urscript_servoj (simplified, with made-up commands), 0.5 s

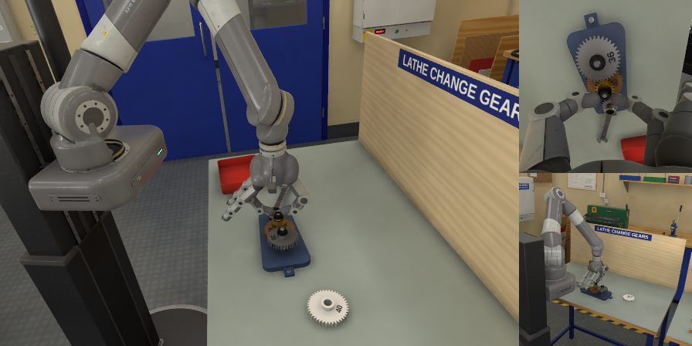R joints -55 43 -55 130 50 46 123, 457 48 84, 0 0 -100, -100 1 0, 17, tips 0 -21 158, 30 124 157, 0 19 160, -30 125 157. Torso joints 860. Base. Camera 544 -642 619, -15 85 -51, 99 12 -9
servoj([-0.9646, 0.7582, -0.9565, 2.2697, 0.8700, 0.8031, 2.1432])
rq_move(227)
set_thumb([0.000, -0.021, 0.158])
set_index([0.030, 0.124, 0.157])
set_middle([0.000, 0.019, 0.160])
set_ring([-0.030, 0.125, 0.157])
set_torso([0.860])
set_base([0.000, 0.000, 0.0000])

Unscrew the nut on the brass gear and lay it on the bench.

servoj([-1.0278, 0.8257, -1.0359, 2.2681, 0.9225, 0.8890, 2.4678])
rq_move(241)
set_thumb([0.000, -0.019, 0.158])
set_index([0.030, 0.125, 0.157])
set_middle([0.000, 0.011, 0.160])
